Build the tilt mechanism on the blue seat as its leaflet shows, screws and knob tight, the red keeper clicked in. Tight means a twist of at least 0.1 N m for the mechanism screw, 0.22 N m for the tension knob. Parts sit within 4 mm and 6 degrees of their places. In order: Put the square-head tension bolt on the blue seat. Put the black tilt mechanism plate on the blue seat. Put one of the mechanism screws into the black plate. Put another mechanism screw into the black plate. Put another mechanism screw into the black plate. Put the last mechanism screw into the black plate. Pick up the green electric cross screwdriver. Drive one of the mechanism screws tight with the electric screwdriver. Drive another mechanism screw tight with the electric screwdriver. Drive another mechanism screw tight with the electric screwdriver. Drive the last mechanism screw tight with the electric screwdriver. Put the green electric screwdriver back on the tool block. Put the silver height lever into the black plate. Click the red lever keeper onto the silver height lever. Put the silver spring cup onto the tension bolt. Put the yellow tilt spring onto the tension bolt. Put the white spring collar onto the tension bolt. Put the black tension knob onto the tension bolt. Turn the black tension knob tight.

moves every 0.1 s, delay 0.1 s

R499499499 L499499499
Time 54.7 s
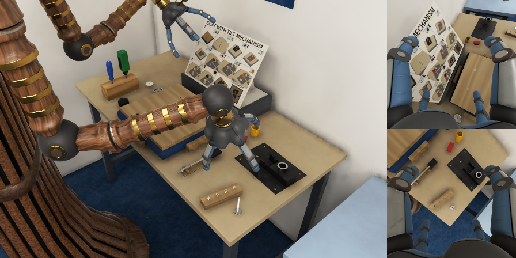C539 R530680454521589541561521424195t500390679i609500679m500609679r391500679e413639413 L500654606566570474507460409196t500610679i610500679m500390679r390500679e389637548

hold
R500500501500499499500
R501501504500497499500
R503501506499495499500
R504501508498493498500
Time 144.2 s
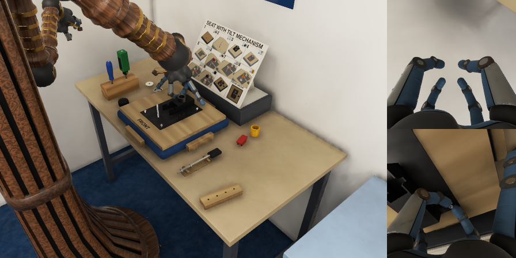C539 R482727597503600497560500580008t500486663i642500661m500514663r362500665e483623499 L332672683488567573526574438053t500536679i536500679m500464679r464500679e353656532

L504499500500501500500
L511500502499502499500
L519501506499503498500
L528501509498505497500
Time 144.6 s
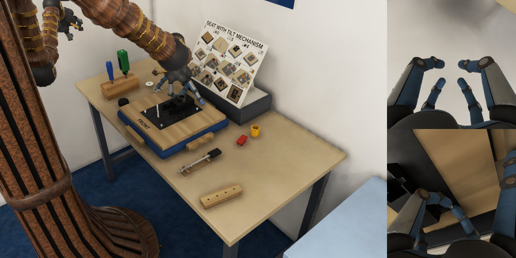C539 R482727597503600497560500580008t500486663i642500661m500514663r362500665e483623499 L335672684490567573526573436053t500536679i536500679m500464679r464500679e354656534

L537502511497507496500
L545502512496508496500
L551499513496510496500
L558498514495512496500
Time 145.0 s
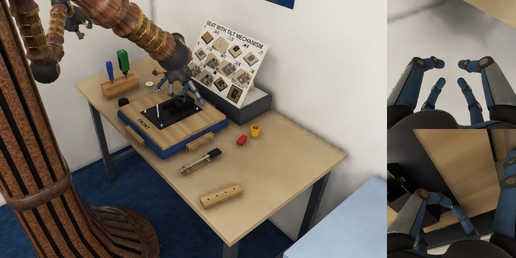C539 R482727597503600497560500580008t500486663i642500661m500514663r362500665e483623499 L353674690501571570523568430053t500536679i536500679m500464679r464500679e356656542

L562497513495513496500
L565495511494515496500e507495533
L567493509494516497500e504493536
L573491507493519499500e504491542
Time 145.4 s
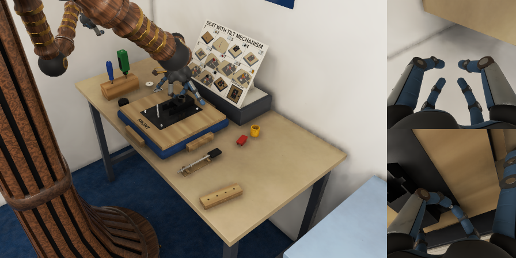C539 R482727597503600497560500580008t500486663i642500661m500514663r362500665e483623499 L379673696517576563512562422053t500536679i536500679m500464679r463500679e360654555

L570491504493519501500e504490542
L563491499493519502500e503489540
L556492495493519503500e502488539
L549493492493518505500e500486539
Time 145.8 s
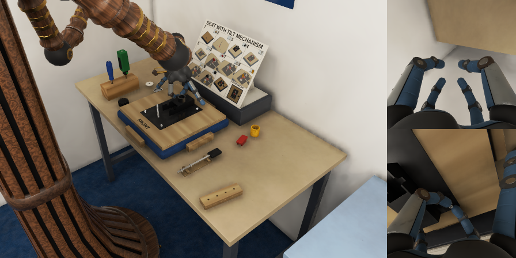C539 R482727597503600497560500580008t500486663i642500661m500514663r362500665e483623499 L410670697532582547487553416053t500536679i536500679m500464679r464500679e361649572

L541495490493518506500e499484538
L533497488493517508500e498483537
L526500487493516509500e496483536
L517502487493515510500e495482534
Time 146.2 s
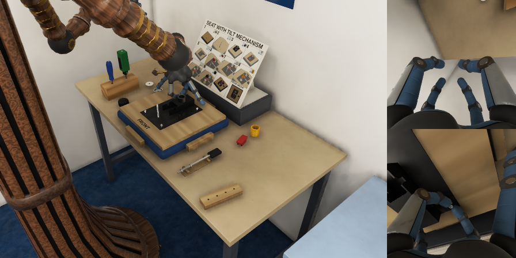C539 R482727597503600497560500580008t500486663i642500661m500514663r362500665e483623499 L428669693532590530460541418053t500536679i536500679m500464679r464500679e360643587

L510503487493514510500e495481532
L504503488493512511500e494481530
L497504490494511511500e494482528
L494504491494510511500e494483524
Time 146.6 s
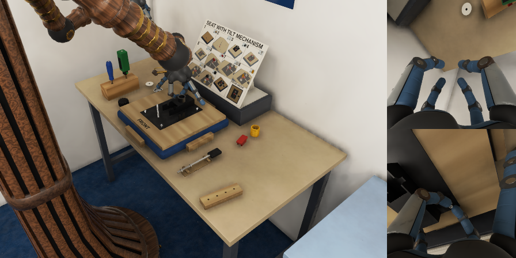C539 R482727597503600497560500580008t500486663i642500661m500514663r362500665e483623499 L431672688521597515439525425053t500536679i536500679m500464679r464500679e356636598

L491504492495508510500e495484522
L490504493495506509500e495486519
L489503494496505508500e496487516
L490501495497504506500e498489513
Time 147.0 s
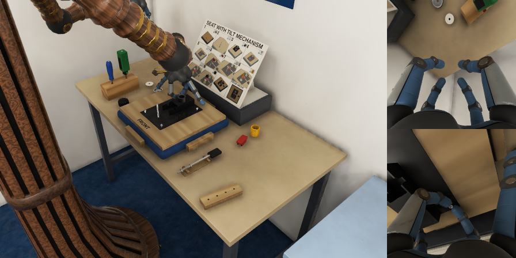C539 R482727597503600497560500580008t500486663i642500661m500514663r362500665e483623499 L427675685507600506428509431053t500536679i536500679m500464679r463500679e353631605

L492500496498502505500e499491510
L495501497498501503500
hold
hold
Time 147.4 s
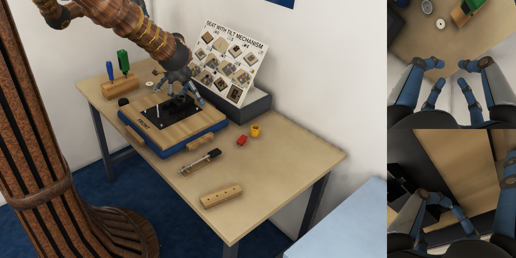C539 R482727597503600497560500580008t500486663i642500661m500514663r362500665e483623499 L424675684501600502425502433053t500536679i536500679m500464679r464500679e353629608

hold
hold
hold
L499498497
